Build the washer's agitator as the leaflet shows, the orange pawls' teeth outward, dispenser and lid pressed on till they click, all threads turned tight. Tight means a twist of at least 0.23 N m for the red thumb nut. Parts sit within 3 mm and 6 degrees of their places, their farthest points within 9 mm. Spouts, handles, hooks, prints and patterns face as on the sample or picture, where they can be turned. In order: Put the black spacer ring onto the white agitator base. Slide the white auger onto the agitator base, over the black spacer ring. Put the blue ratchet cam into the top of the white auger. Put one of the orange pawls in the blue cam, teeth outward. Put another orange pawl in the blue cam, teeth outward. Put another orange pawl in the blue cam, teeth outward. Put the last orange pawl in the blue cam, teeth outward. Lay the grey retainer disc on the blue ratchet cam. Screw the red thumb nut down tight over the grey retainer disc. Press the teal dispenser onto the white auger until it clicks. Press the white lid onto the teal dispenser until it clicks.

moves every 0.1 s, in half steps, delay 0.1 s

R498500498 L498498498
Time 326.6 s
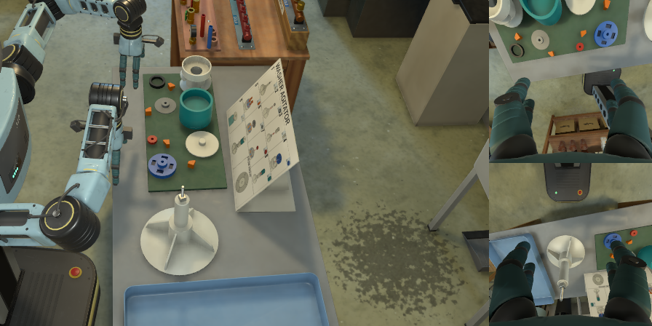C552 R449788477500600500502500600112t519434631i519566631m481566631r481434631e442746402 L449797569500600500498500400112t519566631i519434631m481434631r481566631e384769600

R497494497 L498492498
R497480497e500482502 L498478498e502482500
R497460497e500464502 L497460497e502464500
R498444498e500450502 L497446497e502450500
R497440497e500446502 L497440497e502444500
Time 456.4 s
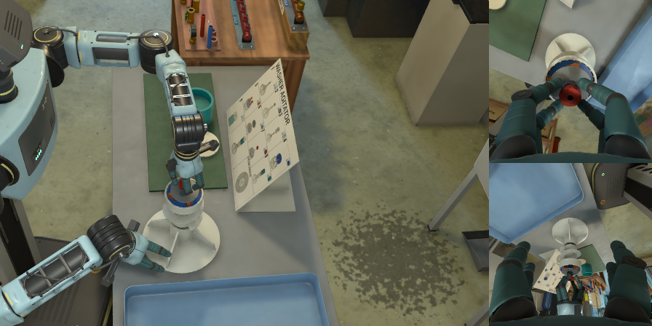C552 R472787413515591539407500536112t519434631i519566631m481566631r481434631e400756354 L495800470500600500561500421020t519518631i519482631m481482631r481518631e469753542

L497500504500376500500e500498498
L497500504500364500500
L497500504500360500500
L498500502500358500500e498494502
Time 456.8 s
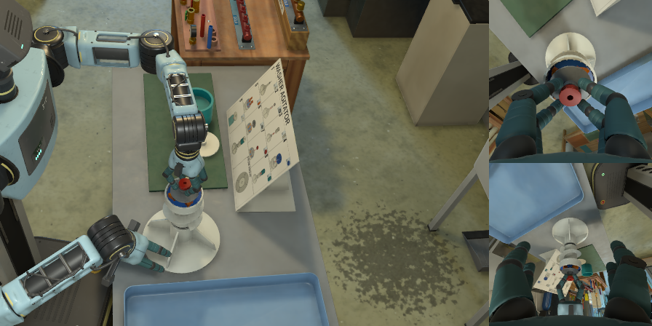C552 R472787413515591539407500536112t519434631i519566631m481566631r481434631e400756354 L495800471500600500597500475020t519518631i519482631m481482631r481518631e469753542

Re500502500 L498498502500358500500
L497498504500358500500
L498498502500358500500
L497500504500358500500
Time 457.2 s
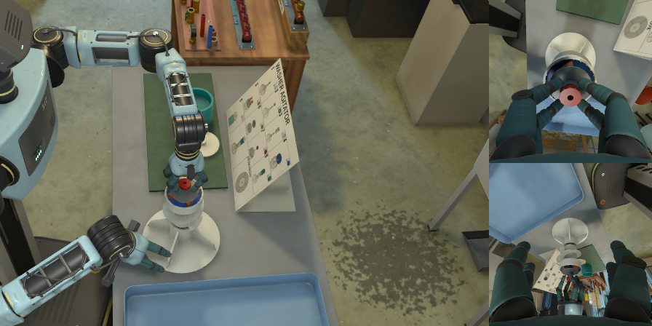C552 R472787413515591539407500536112t519434631i519566631m481566631r481434631e400756354 L495800471500600500586500551020t519518631i519482631m481482631r481518631e469752542

L497500504500356500500
L497500504500356500500e500498498
L498500502500358500500
L498498502500358500500
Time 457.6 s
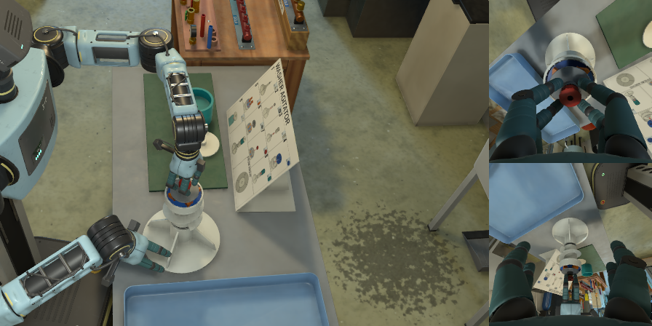C552 R472787413515591539407500536112t519434631i519566631m481566631r481434631e400756354 L495800471500600500524500597020t519518631i519482631m481482631r481518631e469752542

L498498502500358500500e498494502
L497498504500358500500
L499500504500358500500
L499498504500358500500
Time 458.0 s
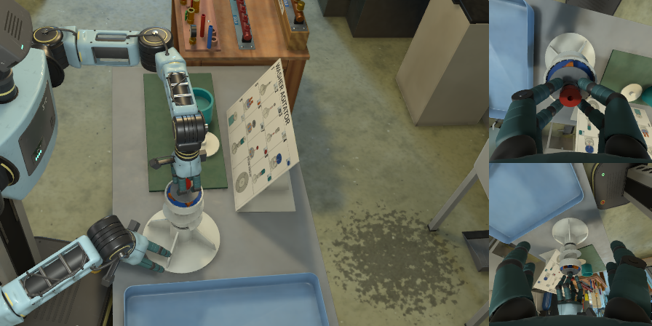C552 R472787413515591539407500536112t519434631i519566631m481566631r481434631e400757354 L495800471500600500449500586020t519518631i519482631m481482631r481518631e469751542

L497500504500358498500e500494500
L497498504500358498500
L498498502500358498500
L498500502500358500500
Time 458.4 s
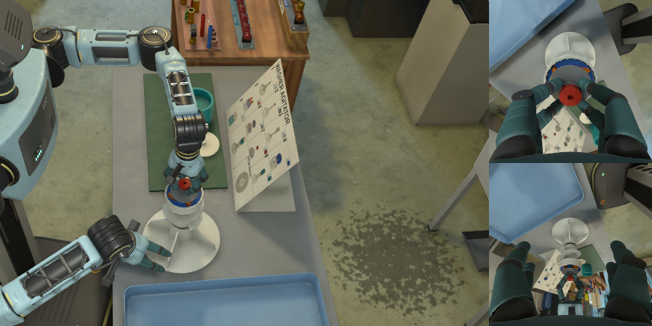C552 R472787413515591539407500536112t519434631i519566631m481566631r481434631e400756354 L495800471500600500403500524020t519518631i519482631m481482631r481518631e469750543

L498500502500356500500e498494500
L498500502500356500500
L497498504500358500500
L498498502500358498500
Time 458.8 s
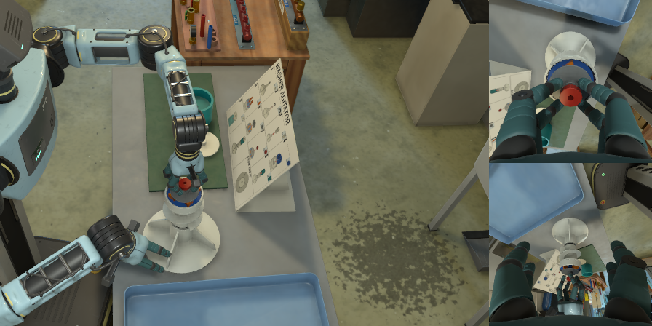C552 R472787413515591539407500536112t519434631i519566631m481566631r481434631e400757354 L495800471499600500415500448020t519518631i519482631m481482631r481518631e469750542

L497498504500358498500e500492498
L498498502500364498500
L497498504500402500500
L497500504500444500500
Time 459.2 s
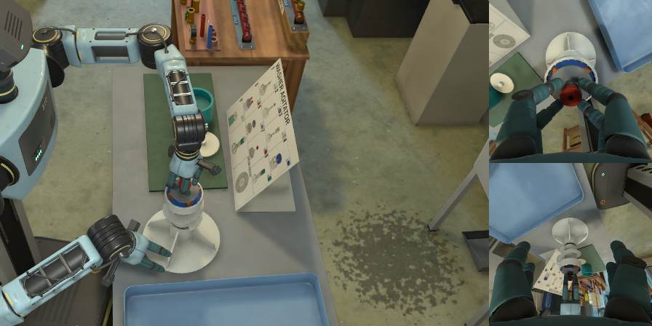C552 R472787413515591539407500536112t519434631i519566631m481566631r481434631e400756354 L495800471500600500475500403020t519518631i519482631m481482631r481518631e469749543

hold
Lt500494500i500505500m500504500r500496500
hold
Li500505500m500504500r500495500
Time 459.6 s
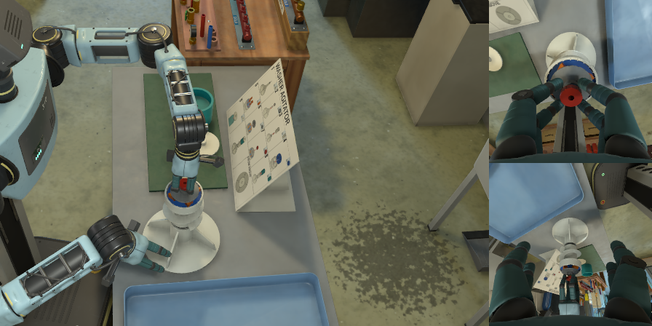C552 R472787413515591539407500536112t519434631i519566631m481566631r481434631e400756354 L495800471500600500490500400016t519515631i519484631m481483631r481517631e469749543

Li500504500m500504500r500496500
Lt500496498i500505498m500504498r500495498
Lt500492496i500511495m500510496r500490495
L498498502500508500500t500492496i500512495m500510496r500489495
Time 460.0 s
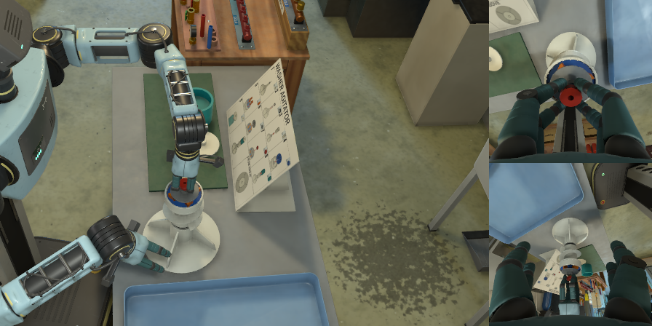C552 R472787413515591539407500536112t519434631i519566631m481566631r481434631e400756354 L495800471500600500490500400008t519512631i519488631m481488630r481513631e469749543

L498498502498544500500i500511495r500489495
L497498504498588500500t499493498i500512495m500508497r500489496e500500500
L497498504498622500500t499495499i500510496m500506498r500491497
L497498504500638500500t499494498i500511495m500507497r500489496
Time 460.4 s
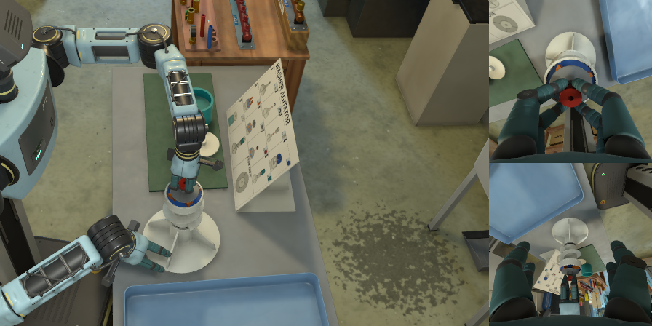C552 R472787413515591539407500536112t519434631i519566631m481566631r481434631e400756354 L495800471500600500464500407004t519509630i519489630m481491629r481512630e469749543

L497498504500642500500t500493497i500512495m500508496r500488495
L497498504500644500500e500504498
L497498504500644500500t500494497i500511495r500490495
L497498504498646500500t499495498m500506497r500490496
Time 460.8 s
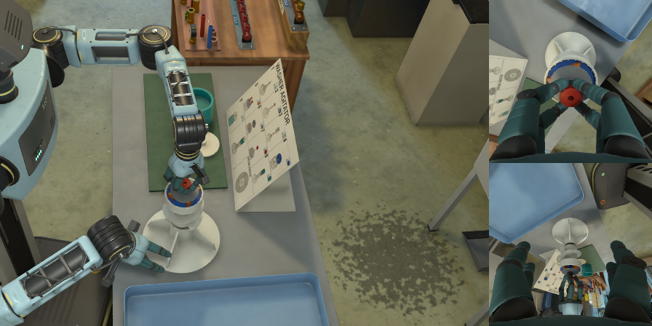C552 R472787413515591539407500536112t519434631i519566631m481566631r481434631e400756354 L495800471500600500409500460004t519509630i519489630m481491629r481512630e469750543

L498498502498646500500
L498498502500646500500m500507497r500489496e501504496
L498498502500644500500t500494498m500508497
L497498504500644500500
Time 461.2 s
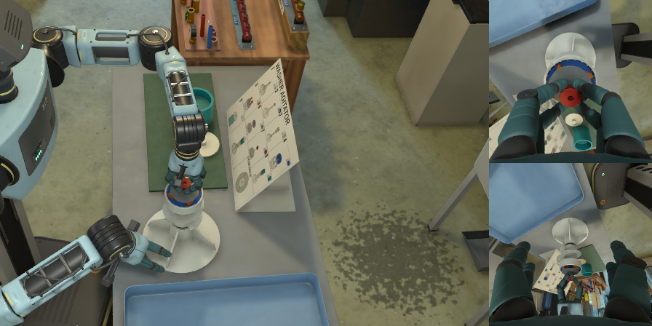C552 R472787413515591539407500536112t519434631i519566631m481566631r481434631e400756354 L495800471500600500408500538004t519509630i519489630m481490629r481512630e469751543

L497498504500644500500
L497498504500646500500t500495498i500510496m500507497r500491496e500502498
L497498504500646500500t499496498i500509496m500506497r500492496
L498498502500646500500t499497499i500508497m500505498r500493497
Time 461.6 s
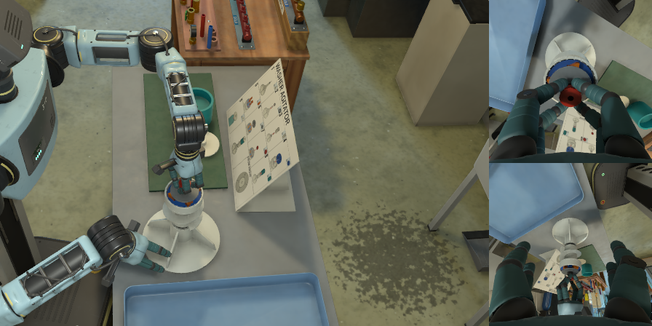C552 R472787413515591539407500536112t519434631i519566631m481566631r481434631e400756354 L495800471500600500463500593004t519509630i519489630m481490629r481512630e469752543

L498498502500646500500i500507497m500504498
L498498502500644500500i500509496m500505498e501504494
L498498502500644500500
L498498502500644500500i500508496
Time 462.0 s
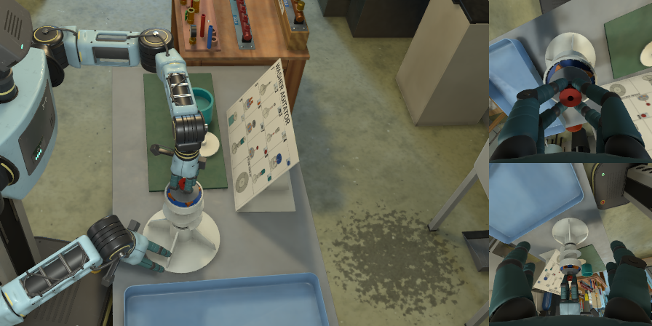C552 R472787413515591539407500536112t519434631i519566631m481566631r481434631e400756354 L495800471500600500541500591005t519510630i519489630m481490629r481512630e469753543

L500498502500646500500e501500496
L500498502500646500500
L498498502500646500500
L498498502500646500500
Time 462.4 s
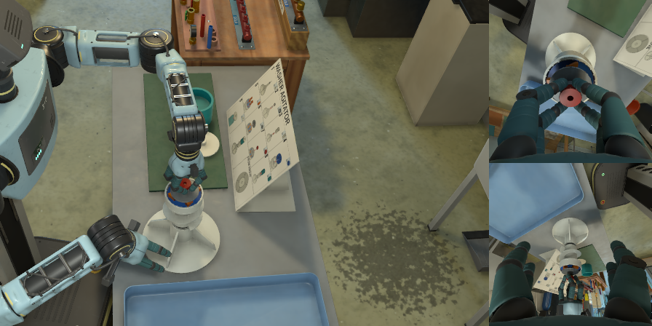C552 R472787413515591539407500536112t519434631i519566631m481566631r481434631e400756354 L495800471500600500594500534005t519509630i519488630m481490629r481512630e469753542

L498498502500646500500e500502498
L497498504500644500500
L497498504498644500500
L497498504498638500500
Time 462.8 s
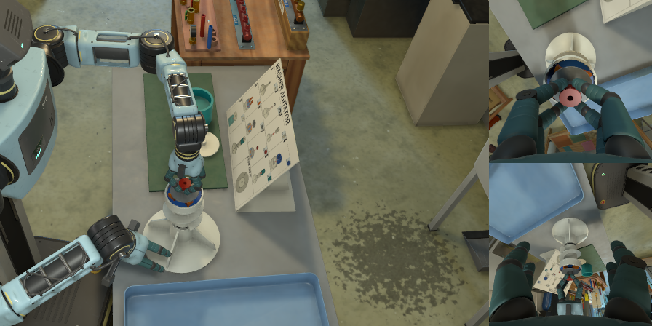C552 R472787413515591539407500536112t519434631i519566631m481566631r481434631e400755354 L495800471500600500590500456005t519509630i519488630m481490629r481512630e469754542

L498498502500602500500
L498498502500558500500
hold
Lt500497499i500507498m500504498r500494498
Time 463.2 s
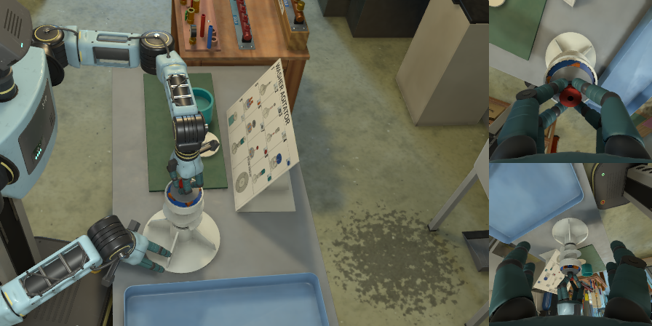C552 R472787413515591539407500536112t519434631i519566631m481566631r481434631e400755354 L495800471500600500555500416005t519509630i519488630m481490629r481512630e469754542

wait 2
Lt500499499i500504498m500502499r500497499
Lt499500500i500500499m500501500r500500499
Lt500502500i500498500m500498500r500502500
Lt500504500i500496500m500496500r500504500
Lt500505500i500496500m500495500r500504500
hold
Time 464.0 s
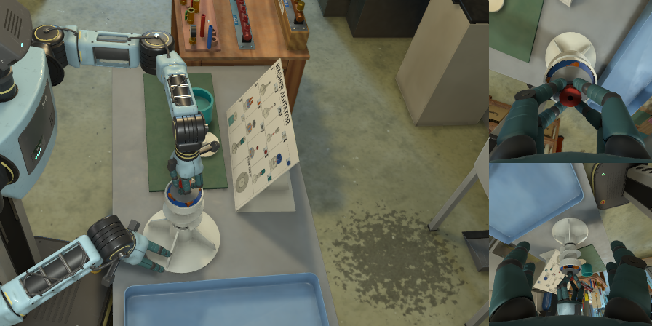C552 R472787413515591539407500536112t519434631i519566631m481566631r481434631e400755354 L495800471500600500554500416011t519512630i519485630m481487629r481515630e469754542

Lt500504500i500499500m500498500r500501500
Li500499500m500499501r500501500
L497498504500476500500t500502500m500499501
L497498504500434500500m500498502r500501501
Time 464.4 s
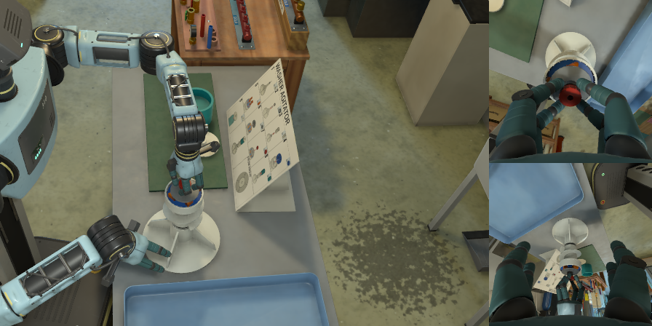C552 R472787413515591539407500536112t519434631i519566631m481566631r481434631e400755354 L495800471500600500554500416017t519517630i519483630m481484630r481517630e469754542

L497498504500392500500t500501501i500499501m500498501r500501501
L497500504500368500500
L498500502500358500500e501500496
L498500502500356500500
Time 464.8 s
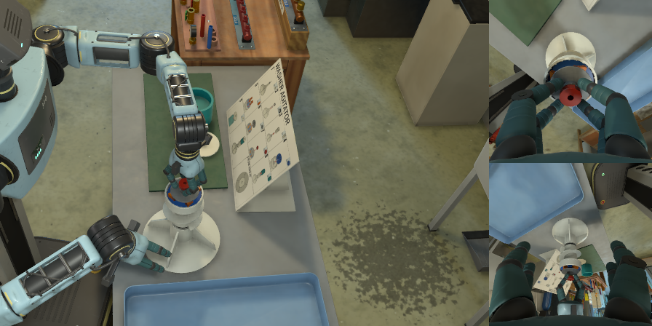C552 R472787413515591539407500536112t519434631i519566631m481566631r481434631e400755354 L495800471500600500590500457020t519518631i519482631m481482631r481518631e469755542

L498498502500354500500
L497498504500354500500e500496498
L497498504500354500500
L497500504500356500500
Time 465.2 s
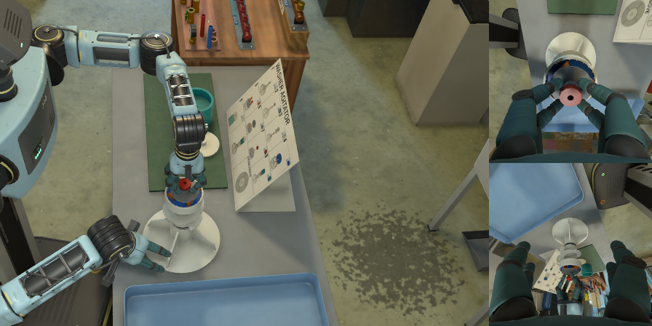C552 R472787413515591539407500536112t519434631i519566631m481566631r481434631e400755354 L495800471500600500593500536020t519518631i519482631m481482631r481518631e469755543

L498500502500356500500
L498500502500356500500e501496496
L498498502500354500500
L497498504500354500500
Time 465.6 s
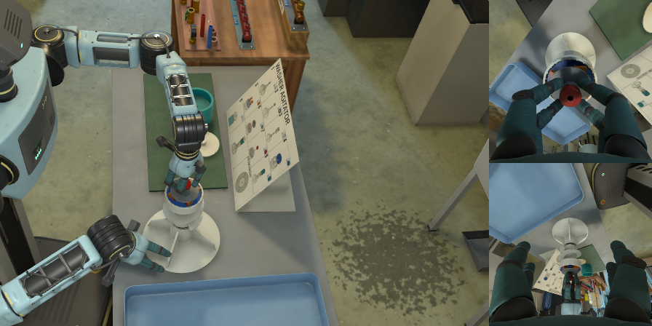C552 R472787413515591539407500536112t519434631i519566631m481566631r481434631e400755354 L495800471500600500540500592020t519518631i519482631m481482631r481518631e469754542

L497498504500354500500
L499498504500354500500e501496496
L499500504500354500500
L498500502500354500500
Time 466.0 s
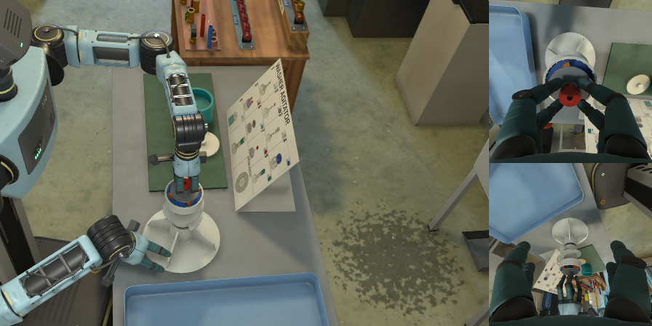C552 R472787413515591539407500536112t519434631i519566631m481566631r481434631e400755354 L495800471500600500461500592020t519518631i519482631m481482631r481518631e469754542

L498498502500354500500
L498498502500356500500e501500496
L497498504500356500500
L497500504500356498500
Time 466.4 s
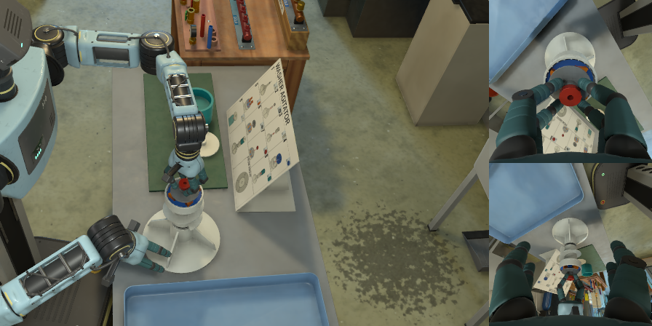C552 R472787413515591539407500536112t519434631i519566631m481566631r481434631e400755354 L495800471499600500407499536020t519518631i519482631m481482631r481518631e469754542

L497500504500354498500e500498500
L498500502500354498500
L498498502500354500500
L498498502500354500500e501498496
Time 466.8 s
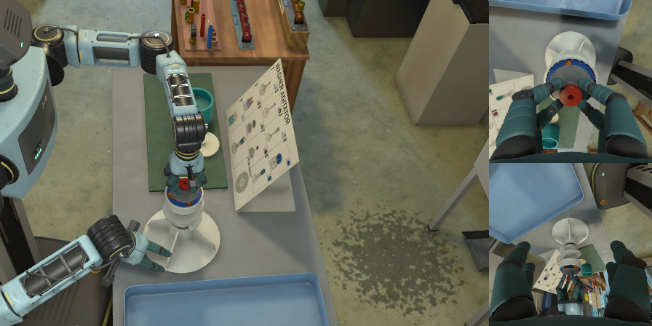C552 R472787413515591539407500536112t519434631i519566631m481566631r481434631e400755354 L495800471500600500410500457020t519518631i519482631m481482631r481518631e469754542

L498498502500354500500
L497498504500354500500
L497500504500380498500e500498498
L497500504500422498500
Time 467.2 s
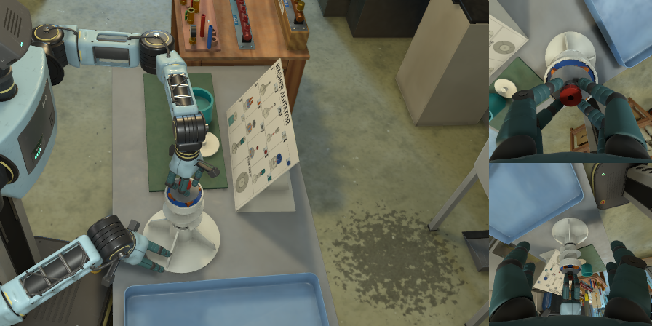C552 R472787413515591539407500536112t519434631i519566631m481566631r481434631e399755354 L495800471499600500468500405020t519518631i519482631m481482631r481518631e469754543

hold
L498498502
Lt500494500i500506500m500505500r500495500
hold
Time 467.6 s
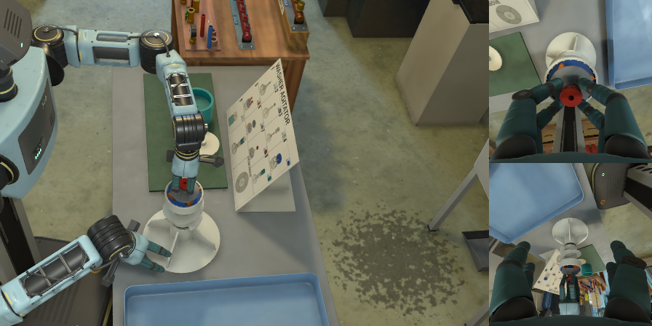C552 R472787413515591539407500536112t519434631i519566631m481566631r481434631e400755354 L495800471500600500492500400020t519518631i519482631m481482631r481518631e469754543

Li500506500m500505500r500495500
Lt500497499i500504499m500504499r500496499
R499506508t500512500i500488500m500488500r500512500 L497498504500524500500t500494498i500508497m500508497r500492497
R504518515 L497498504500566500500m500506497r500493497
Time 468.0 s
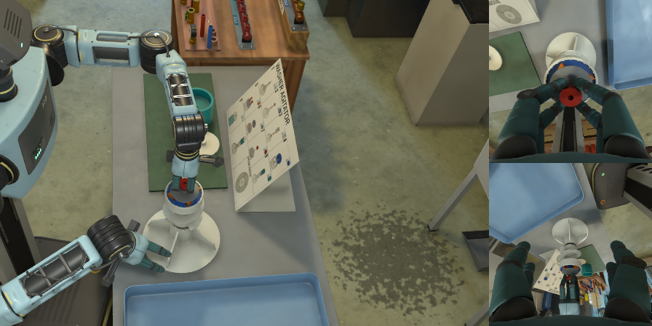C552 R472787413515591539407500536112t519434631i519566631m481566631r481434631e400755354 L495800471500600500491500400009t519512631i519488631m481487631r481513631e469754543

R509536525502498498500t500511500i500489500m500489500r500511500 L497498504500606500500m500505498
R515550536t500510499i500490499m500490499r500510499 L497498504500632502500i500506498m500503499r500495498e501500496
R517562543504498499500t500511500i500490500m500490500r500510500 L497498504498642502500
R520566545502498498500t500511500i500489500m500489500r500511500 L497498504498644502500r500494498
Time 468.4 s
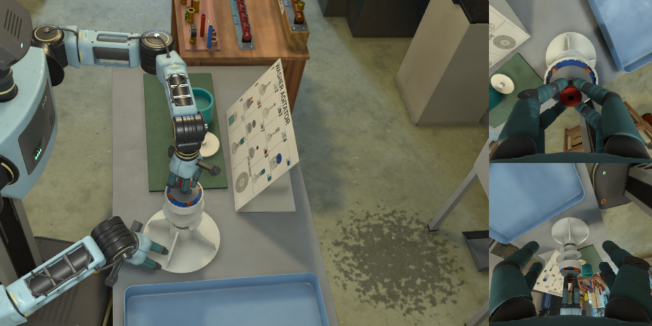C552 R474793417515590540406500535085t519450631i519551631m481551631r481449631e403757355 L495800471500600500440500420006t519511631i519489631m481489630r481512630e469754542

R518568547502498498500t500512500i500489500m500489500r500511500 L497498504498644500500m500504499e500498500
R520568547502498498500t500511500i500489500m500489500r500511500 L497498504500644500500
R518568547502496498500t500512500i500489500m500489500r500511500 L498498502500646500500t499497499i500505498m500503499r500496499
R520568545t500512500i500489500m500489500r500511500 L498498502500646500500
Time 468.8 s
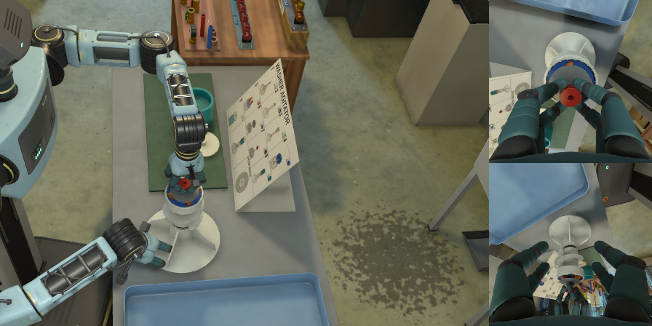C552 R478804424515590542406500534059t519464631i519539631m481539631r481461631e409760356 L495800471500600500401500487006t519511631i519488631m481489630r481512630e469754543

R518568545502498498500t500511500i500488500m500488500r500512500 L498498502500646500500t500498499i500504498m500502499r500497499e501498496
R518570545503498496500t500506500i500489500m500489500r500511500 L497498504498644500500m500501499r500497499
R517570543504498499500t500504500i500494500m500494500r500506500 L497498504500644500500t500499499i500503499m500501500r500498499
R515568542t500502499i500497499m500497499r500503499 L497498504500644500500i500504499r500497499
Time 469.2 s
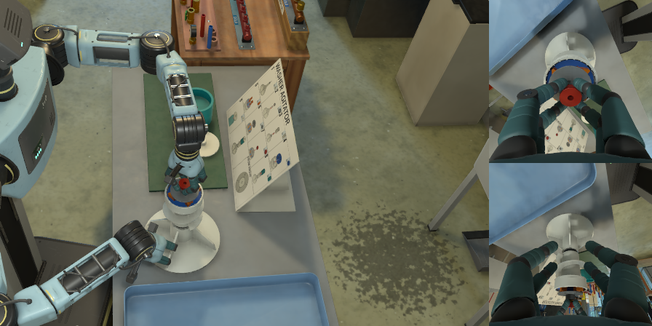C552 R481815431515589543405500532035t519476631i519526632m481526632r481474632e415764359 L495800471500600500422500562007t519511631i519488631m481488630r481512631e469754543

R515566540502498498500t500506499i500493498m500493498r500507498 L498498502500646500500t499497499i500507498m500504499r500495498
R513562538t500501500i500498500m500498500r500502500 L498500502500646500500t500495498i500509496m500507497r500493497e501500496
R511560536t500499500 L497498504500646500500
R509558536 L497498504500646500500i500508497
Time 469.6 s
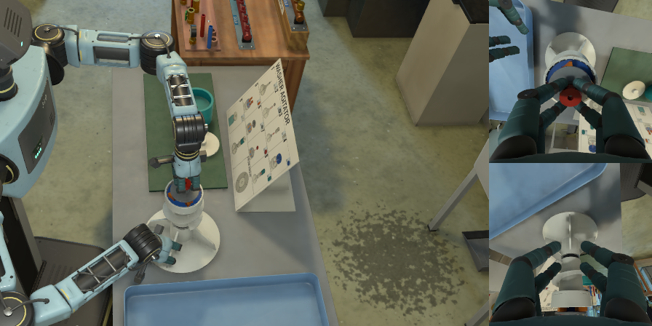C552 R484826437514588545405500531027t519479631i519522631m481522631r481478631e420769362 L495801471500600500491500600006t519511631i519489631m481489630r481511630e469755543

R508558533i500501500m500501500 L497498504500644500500m500505498
R510556534 L497498504500644500500m500506498e501500496
R508558533e531524524 L497498504500644500500i500509497
R510558534 L497498504500646500500
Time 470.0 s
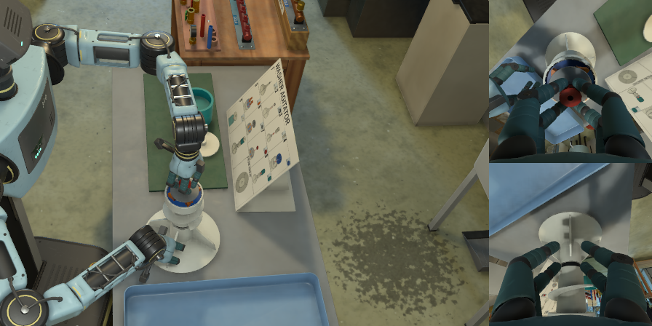C552 R486836442514588545405500531030t519477631i519523631m481523631r481477631e424773366 L495801471500600500565500576006t519510630i519489631m481489630r481511630e469755543

R508554531 L497498504500646500500
R506550529 L497498504500646500500e500500498
R505538523 L498498502500646500500t499496499i500507497
L498498502500644500500t499497499m500505498r500494498
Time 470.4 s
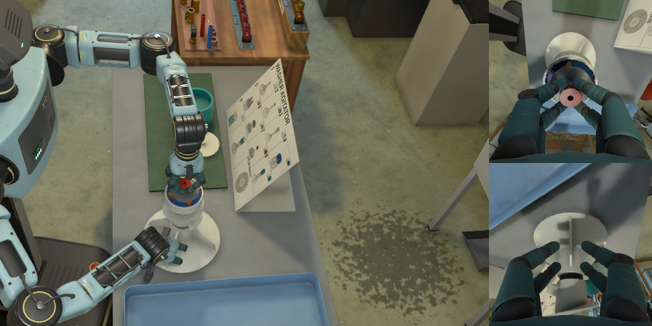C552 R488845447514588545405500531030t519477631i519523631m481523631r481477631e428777370 L495801471500600500600500506005t519510630i519489631m481489630r481511630e469755543

L498498502500644500500e501498496
L498498502500644500500t500497499i500506497m500504498r500495498
R498500502 L498498502500622500500
L498498502500580500500i500505498r500496499
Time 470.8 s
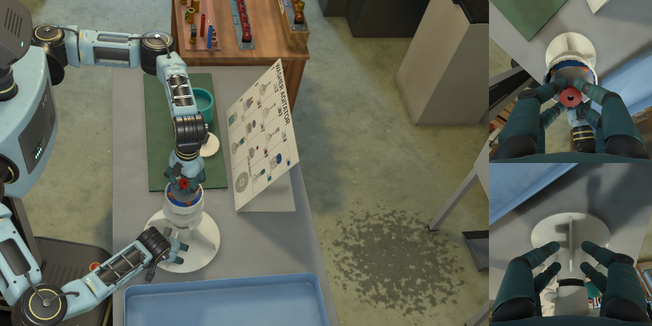C552 R488847448515588545405500531030t519477631i519523631m481523631r481477631e429777370 L495801471500600500574500433006t519511631i519489631m481489630r481511630e469755542

Li500506497
Li500506498m500504499
Lt500498499i500505498m500503499
hold
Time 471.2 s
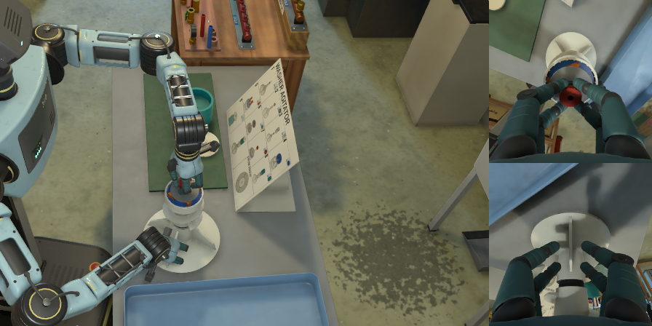C552 R488847448515588545405500531030t519477631i519523631m481523631r481477631e429777370 L495801471500600500555500416006t519511631i519489631m481489630r481512631e469755542

hold
hold
R498498502
hold
Li500506498r500496498
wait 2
Lt500499500i500503499m500502499r500498499
Lt500500501i500500499m500499500r500500501
Lt500502500i500498500m500498500r500502500
Lt500504500i500496500m500496500r500504500
L498498502t500505499i500495500m500495500r500505500
Lm500496500
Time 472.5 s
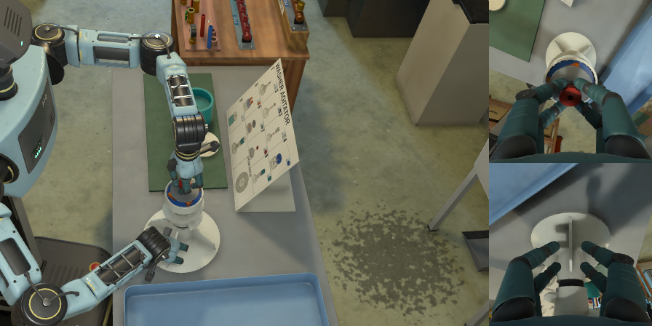C552 R488847448515588545405500531030t519477631i519523631m481523631r481477631e429777370 L495800471500600500555500417012t519514631i519486631m481486630r481514631e469755542

Lt500503500
hold
L498498502498476500500m500499500r500501500
L498498502498434500500
